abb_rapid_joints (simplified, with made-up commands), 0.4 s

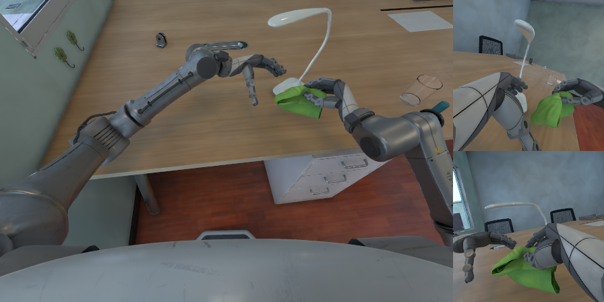R joints -3 47 7 131 -140 43 -117, 541 -251 136, 54 62 -57, 84 -37 39, 2, tips 21 60 129, 25 82 135, 8 74 144, -11 64 132. L joints 51 23 -43 99 78 -46 36, 603 -154 129, -43 -70 -58, -77 62 -18, 104, tips 7 24 127, 25 -119 131, 6 -121 130, -11 -120 127. Torso joints 582. Camera 122 -3 527, 52 -1 -85, -2 -100 0
T_ROB_R: MoveAbsJ [-3.0,47.1,7.1,131.4,-140.3,42.8,-116.8], v10, fine, tool0;
T_ROB_R: g_MoveTo 1.7;
T_ROB_R: Set_thumb [20.6,60.1,129.1];
T_ROB_R: Set_index [24.9,82.3,135.5];
T_ROB_R: Set_middle [7.8,73.7,143.7];
T_ROB_R: Set_ring [-11.3,64.2,131.5];
T_ROB_L: MoveAbsJ [50.7,22.6,-43.1,98.7,78.4,-46.2,35.7], v10, fine, tool0;
T_ROB_L: g_MoveTo 103.7;
T_ROB_L: Set_thumb [7.1,24.0,126.7];
T_ROB_L: Set_index [25.1,-119.2,131.0];
T_ROB_L: Set_middle [6.0,-121.0,130.2];
T_ROB_L: Set_ring [-11.2,-120.2,127.1];
Set_torso [581.8];

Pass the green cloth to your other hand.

T_ROB_R: MoveAbsJ [-2.9,46.9,7.2,131.6,-140.6,43.3,-116.6], v10, fine, tool0;
T_ROB_R: g_MoveTo 0.0;
T_ROB_R: Set_thumb [22.4,84.3,113.1];
T_ROB_R: Set_index [23.8,70.1,132.8];
T_ROB_R: Set_middle [4.7,37.7,126.8];
T_ROB_R: Set_ring [-11.0,57.6,128.9];
T_ROB_L: MoveAbsJ [48.9,18.6,-46.5,99.8,70.7,-44.2,40.1], v150, fine, tool0;
T_ROB_L: g_MoveTo 103.3;
T_ROB_L: Set_thumb [8.1,19.3,128.2];
T_ROB_L: Set_index [25.0,-111.0,135.9];
T_ROB_L: Set_middle [6.2,-113.4,135.3];
T_ROB_L: Set_ring [-11.2,-111.9,131.0];
